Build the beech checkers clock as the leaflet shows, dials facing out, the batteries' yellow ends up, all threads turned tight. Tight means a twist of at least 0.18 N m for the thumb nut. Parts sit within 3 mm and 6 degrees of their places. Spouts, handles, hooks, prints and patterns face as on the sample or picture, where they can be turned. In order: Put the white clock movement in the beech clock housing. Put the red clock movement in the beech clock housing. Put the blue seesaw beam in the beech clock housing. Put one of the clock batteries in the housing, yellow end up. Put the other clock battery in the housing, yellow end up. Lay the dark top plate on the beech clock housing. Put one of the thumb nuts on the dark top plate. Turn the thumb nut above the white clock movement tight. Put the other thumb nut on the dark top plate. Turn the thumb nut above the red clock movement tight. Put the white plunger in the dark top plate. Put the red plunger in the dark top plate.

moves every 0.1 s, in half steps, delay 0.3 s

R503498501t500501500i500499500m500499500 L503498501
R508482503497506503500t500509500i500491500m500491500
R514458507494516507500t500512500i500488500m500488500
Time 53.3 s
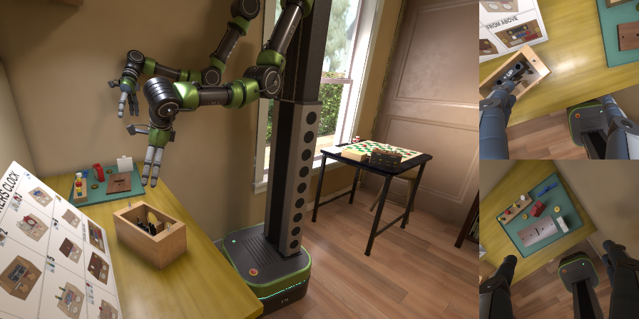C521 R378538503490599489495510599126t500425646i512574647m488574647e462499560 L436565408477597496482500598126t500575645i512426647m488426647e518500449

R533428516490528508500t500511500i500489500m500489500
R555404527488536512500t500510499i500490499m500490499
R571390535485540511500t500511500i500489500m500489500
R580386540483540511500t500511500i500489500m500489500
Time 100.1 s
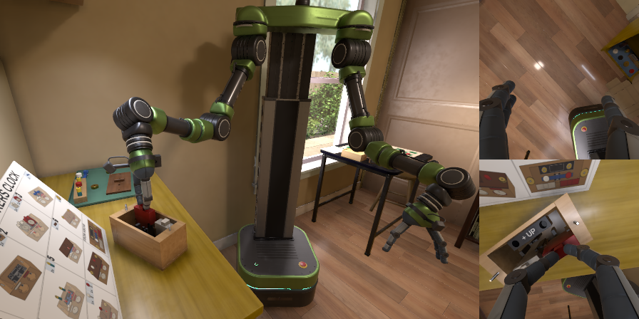C521 R437580387496600503449496586025t500491646i512515646m488551647e476543471 L635619389494597478403500524126t500575645i512426647m488426647e631554480

R501510502
R501512502
R501512502
R501512502
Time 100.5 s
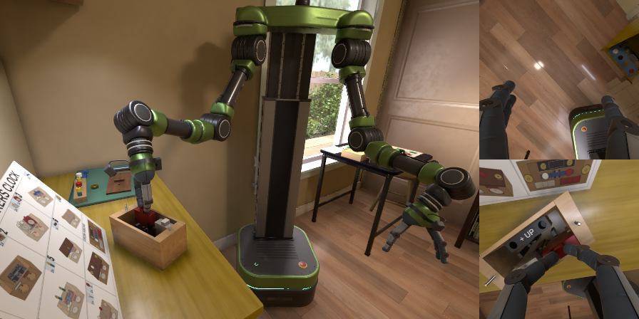C521 R437582387496600503449496586025t500491646i512515646m488551647e476544472 L635619389494597478403500524126t500575645i512426647m488426647e631554480

R501510502
R501508502
hold
hold
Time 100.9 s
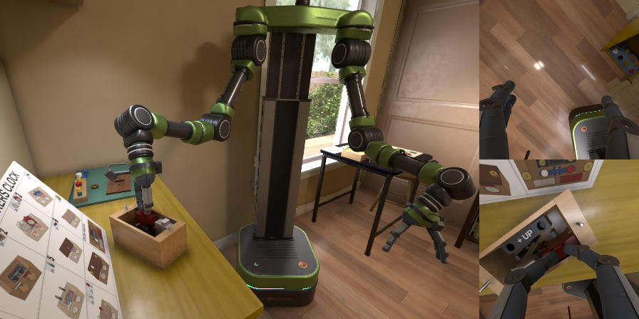C521 R437585387496600503449496586025t500491646i512515646m488551647e476544472 L635619389494597478403500524126t500575645i512426647m488426647e631554480

Rt500493500i500507500
Rt500489500i500509500
Rt500490499i500509499
Rt500488500i500507500
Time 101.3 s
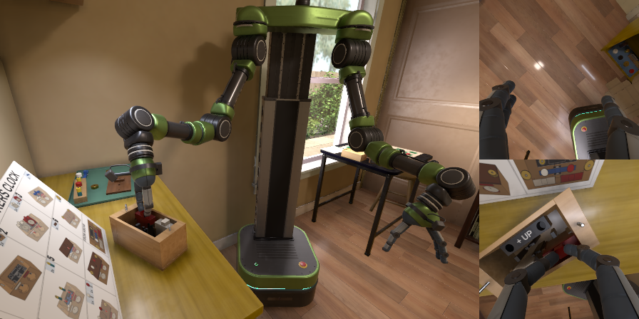C521 R437585387496600502449496586026t500491645i512516646m488551647e476544472 L635619389494597478403500524126t500575645i512426647m488426647e631554480

Rt500491501i500504501
Rt500496503i500501503
Rt500503503i500498502
Ri500495502
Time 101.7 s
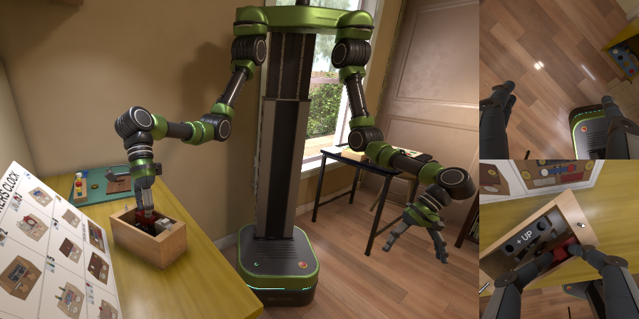C521 R437585387496600502449496586041t500479645i512523645m488551647e476544472 L635619389494597478403500524126t500575645i512426647m488426647e631554480

Ri500493501
R502504504i500497500
Ri500500499
Ri500505498
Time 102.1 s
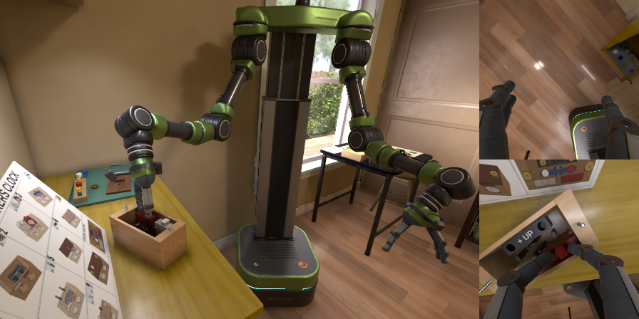C521 R437584387496600502449496586036t500482647i512519647m488551647e476544472 L635619389494597478403500524126t500575645i512426647m488426647e631554480

Ri500507498
R502500504t500495499i500502500m500496500
R502482504m500489500
R502460504499500503500t500495499m500488500
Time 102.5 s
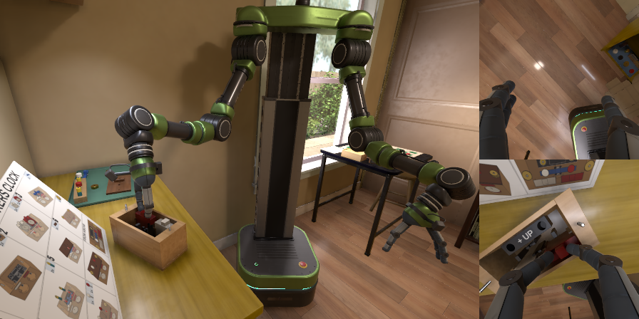C521 R437584387496600502449496586036t500483647i512522646m488551647e476544472 L635619389494597478403500524126t500575645i512426647m488426647e631554480

R499450503494492507500m500488500
R497456503488482512500i500499500m500488500
R489464505482466519500m500488500
R479468507477454527500m500488500
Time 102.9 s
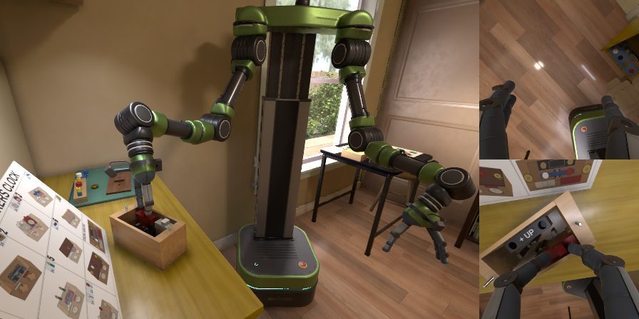C521 R437580387495600501448496585036t500478646i512522647m488540647e476544472 L635619389494597478403500524126t500575645i512426647m488426647e631554480

R464468507475448534500
R449468508478444540500t500509497i500493498m500495498
R435470510484444544500t500500499i500500501m500497500
R421472514490444548500t500498500i500501500m500496500
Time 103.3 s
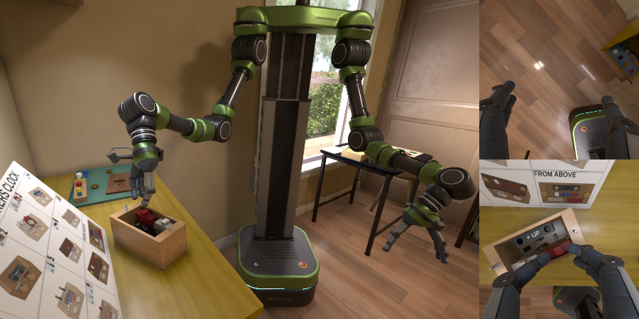C521 R433574387482597486429497571029t500478646i512521647m488526647e477546475 L635619389494597478403500524126t500575645i512426647m488426647e631554480

R410472518495446550500i500503501
R402472524503446553500t500498501
R396474531510448554500
R393474539516450554500
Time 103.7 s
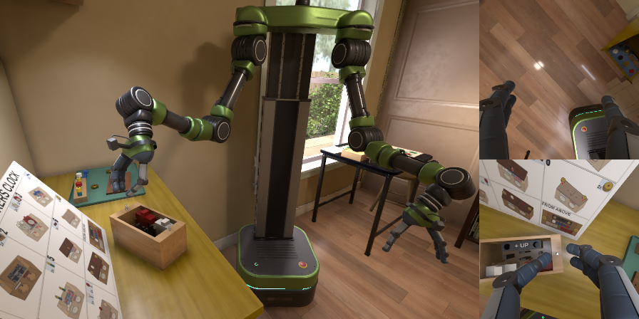C521 R419569389463588469413479544026t500479645i512520647m488522646e474546478 L635619389494597478403500524126t500575645i512426647m488426647e631554480

R390474548523454553500
R391476555527456554500
R393476565533458551500
R396476572538460549500
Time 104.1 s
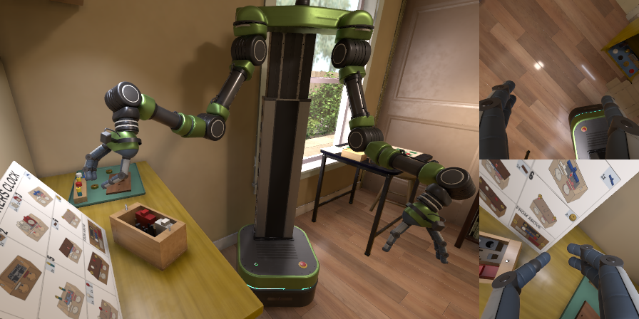C521 R400564395448576461415449514026t500478645i512521647m488521646e469544478 L635618389494597478403500524126t500575645i512426647m488426647e631554480

R402476582544462547500
R409476593549464544500
R419476601552464541500
R427474609555466538500
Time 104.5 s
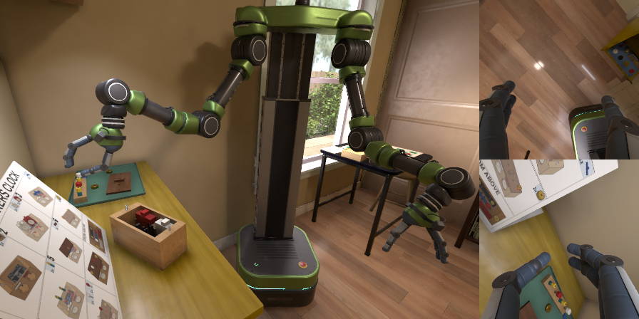C521 R381560407436566462435426481026t500478645i512521647m488521646e464542480 L635618389494597478403500524126t500575645i512426647m488426647e631554480

R439474617559466532500
R447472622561466526500
R459472628563466521500
R468472631563464517500
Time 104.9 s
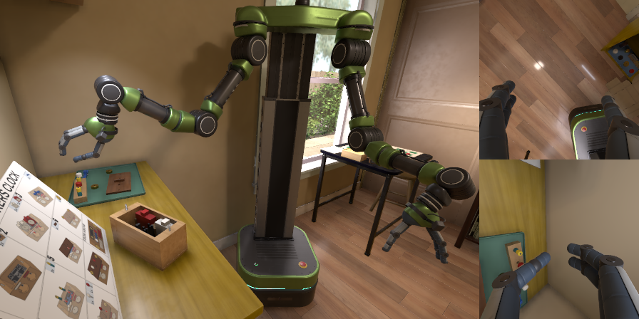C521 R367556425429562467461426445026t500478645i512521647m488521646e461542483 L635618389494597478403500524126t500575645i512426647m488426647e631554480

R478470633565462510500
R488468631563462506500
R497466627563460500500
R505462624561458496500
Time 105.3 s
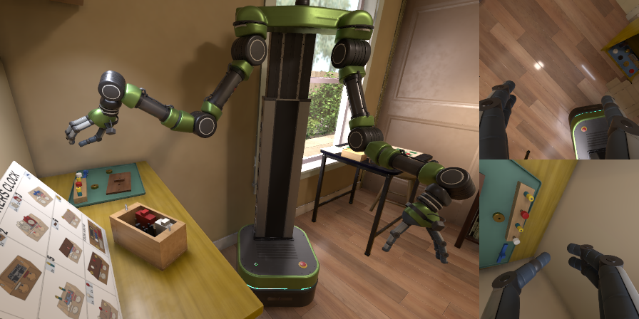C521 R360552448428565475484451415026t500478645i512521647m488521646e461545490 L635618389494597478403500524126t500575645i512426647m488426647e632554480

R510460615558454489500
R514458605555452486500
R516456589550450479500
R515456572545450477500
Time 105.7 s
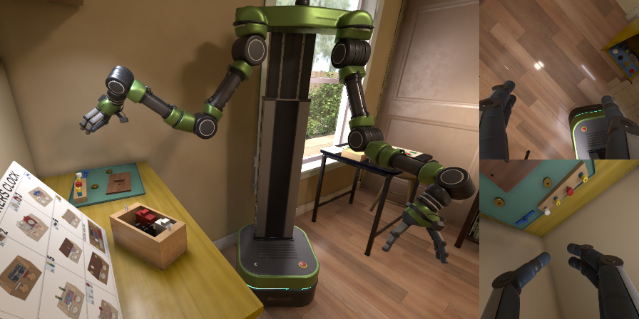C521 R359546469435574483508485401026t500478645i512521647m488521646e461548496 L635618389494597478403500524126t500575645i512426647m488426647e632554480

R511458552536454476500
R508464534528460479500
R505472517521470483500
R504478509514478487500
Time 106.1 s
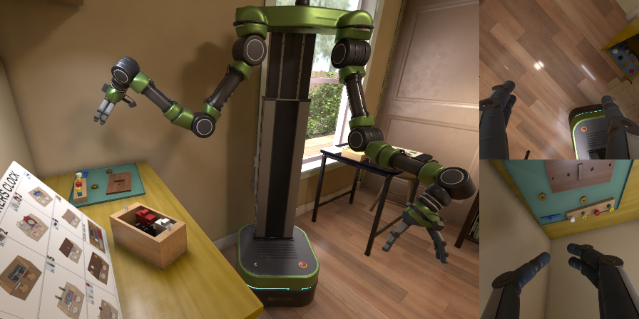C521 R362538484452587488540510409026t500478645i512521647m488521646e458547500 L635618389494597478403500524126t500575645i512426647m488426647e632554480

hold
R503494503503494497500
hold
hold
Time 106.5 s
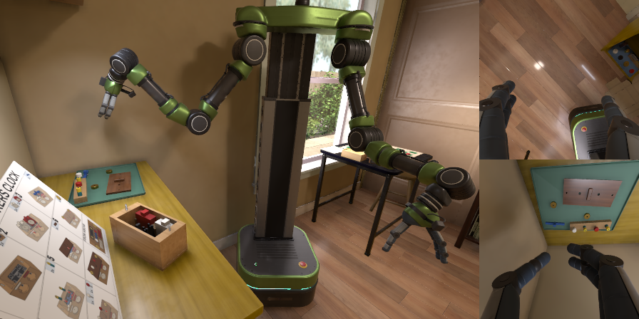C521 R362535485460591490551514415026t500478645i512521647m488521646e454544500 L635618389494597478403500524126t500575645i512426647m488426647e632554480

hold
R501500502 L501502502
R501512502e500514500 L501514502e501514497
R501528502e500532500 L501530502e501530497
R503546503e502548499 L503546501e501544497
R503558501e504556500 L503558501e501548497
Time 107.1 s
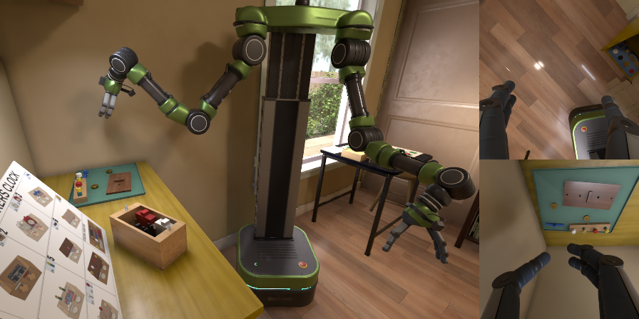C521 R362535485460591490552514416026t500478645i512521647m488521646e454544500 L635619389494597478403500524126t500575645i512426647m488426647e632554480

R503558501e505556502 L503560501e501550497
R503554501e503554501 L501556502e501550497
R502550504e502552499 L501552502e501550497
R502548504e500550500 L501548502e499550498
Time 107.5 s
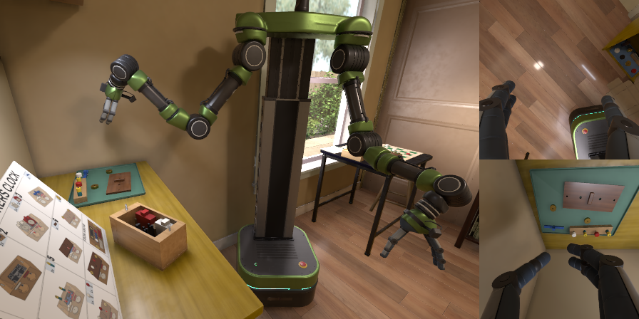C521 R363544485460591490552514416026t500478645i512521647m488521646e454553500 L635627389494597478403500524126t500575645i512426647m488426647e632562479

R502546504e500550500 L501548502e499550498
R503546501e499550498 L501548502e499550498
R503546501e499550498 L501548502e501550497
R503540501e497548497 L503542501e500550500
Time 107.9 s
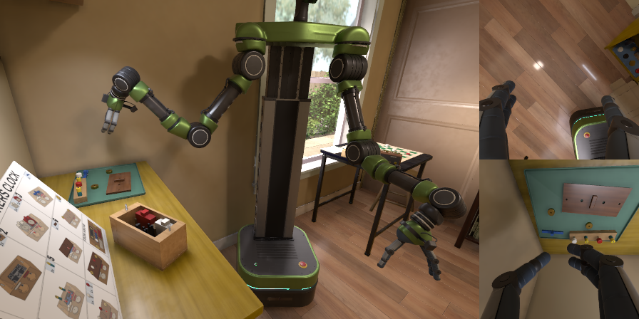C521 R362553485460591490552514416026t500478645i512521647m488521646e454562500 L635637389494597478403500524126t500575645i512426647m488426647e632571479

R501528502e494538496 L503528501e500542500
hold
hold
R503498503
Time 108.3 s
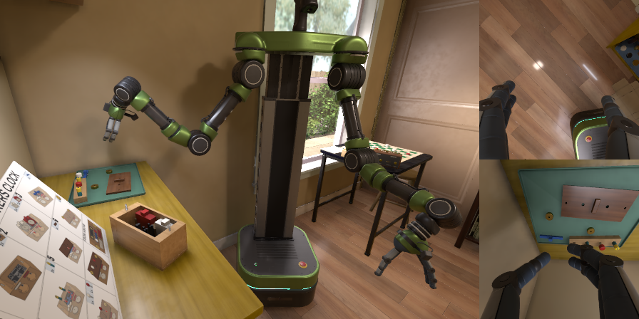C521 R363561485460591490552514416026t500478645i512521647m488521646e454570500 L635645389494597478403500524126t500575645i512426647m488426647e632580480

R503498503
hold
hold
R492520501502494490500
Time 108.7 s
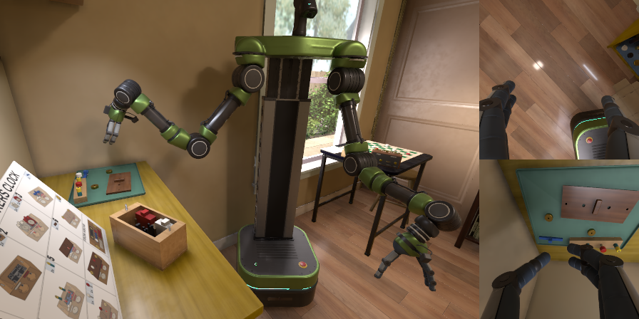C521 R362562485460591490552514416026t500478645i512521647m488521646e454571500 L635646389494597478403500524126t500575645i512426647m488426647e632581480

R477542501507488480500
R444560500512480467500
R412568498514476461500
R392564500513474460500
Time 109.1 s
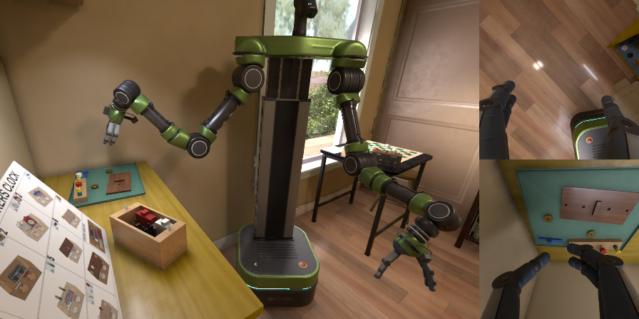C521 R361565485465593491555512418026t500478645i512521647m488521646e452570500 L635646389494597478403500524126t500575645i512426647m488426647e632581480

R387560500511474465500
R399550503508474473500
R419544504505476481500
R446536505503480488500
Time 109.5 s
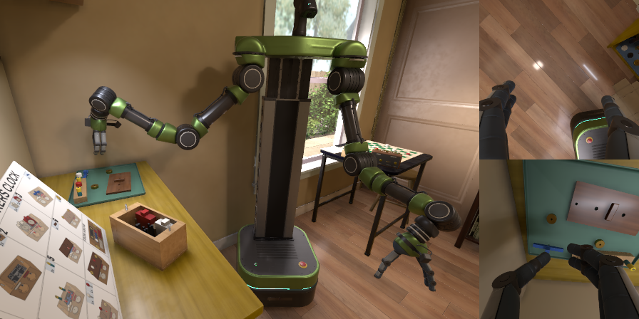C521 R344578484490599496569504428026t500478645i512521647m488521646e438556499 L635646389494597478403500524126t500575645i512426647m488426647e632581480

R468530502501484493500
R487520501
hold
R501500502
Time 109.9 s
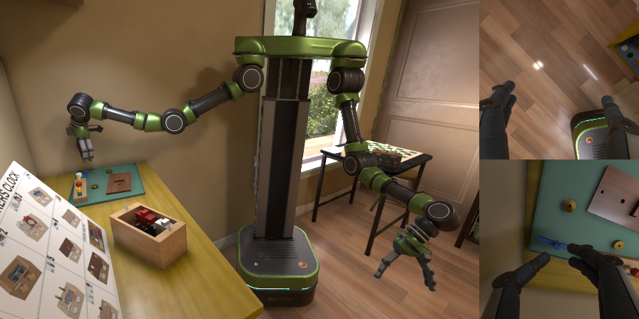C521 R333586485501600498578498438026t500478645i512521647m488521646e428542499 L635646389494597478403500524126t500575645i512426647m488426647e632581480

hold
hold
R502514504
R500530504
R500546504
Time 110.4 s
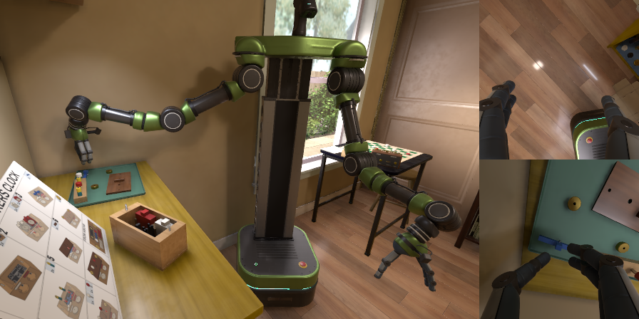C521 R332586485501600498579498439026t500478645i512521647m488521646e428542499 L635646389494597478403500524126t500575645i512426647m488426647e632581480

R501548502
R501544502
R503534501
R503520501
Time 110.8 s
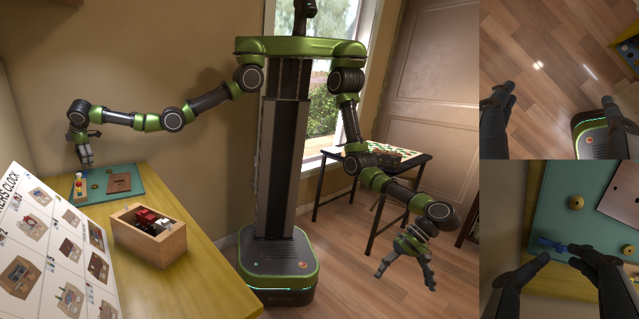C521 R332593485501600498579498439026t500478645i512521647m488521646e429542499 L635646389494597478403500524126t500575645i512426647m488426647e632581480

hold
hold
hold
Rt500504500i500496500m500496500
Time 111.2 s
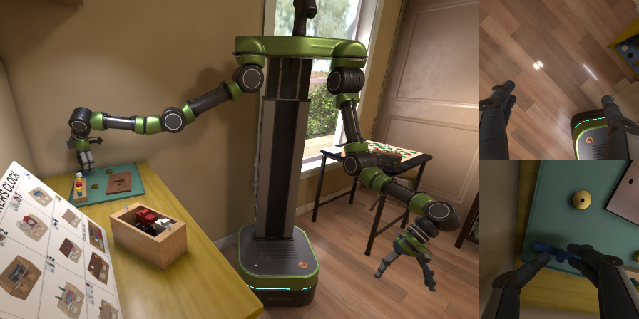C521 R332598485501600498579498439026t500478645i512521647m488521646e429543499 L635646389494597478403500524126t500575645i512426647m488426647e632581480

Rt500505500i500495500m500495500
Rt500505500i500495500
Rt500505500i500495500m500495500
Rt500505500i500495500m500495500
Rt500505500i500495500m500495500
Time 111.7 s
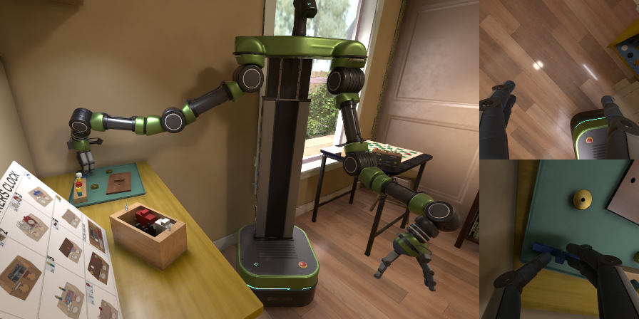C521 R332598485501600498579498439018t500482645i512517647m488517646e429543499 L635646389494597478403500524126t500575645i512426647m488426647e632581480

Rt500505500i500494500m500495500
Rt500503500i500494500m500495500
Rt500499500i500494500m500500499
Rt500502499i500499499m500498499
